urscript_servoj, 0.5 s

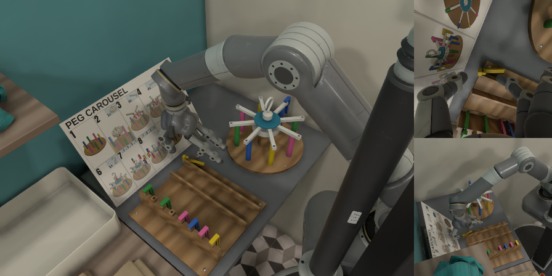R joints -75 41 -10 84 -13 69 139, 293 565 59, -1 -6 -100, -7 -100 6, 64, tips 0 -46 176, 30 125 157, 0 41 178, -30 126 155. Torso joints 678. Base. Camera -388 292 847, 68 20 -71, 24 -97 -4
servoj([-1.3033, 0.7079, -0.1708, 1.4744, -0.2185, 1.2007, 2.4204])
rq_move(148)
set_thumb([0.000, -0.046, 0.176])
set_index([0.030, 0.125, 0.157])
set_middle([0.000, 0.041, 0.178])
set_ring([-0.030, 0.126, 0.155])
set_torso([0.678])
set_base([0.000, 0.000, 0.0000])

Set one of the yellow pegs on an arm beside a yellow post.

servoj([-1.3009, 0.7123, -0.1657, 1.4698, -0.2198, 1.1989, 2.4058])
rq_move(196)
set_thumb([0.000, -0.028, 0.176])
set_index([0.030, 0.126, 0.155])
set_middle([0.000, 0.028, 0.178])
set_base([0.000, 0.000, 0.0006])
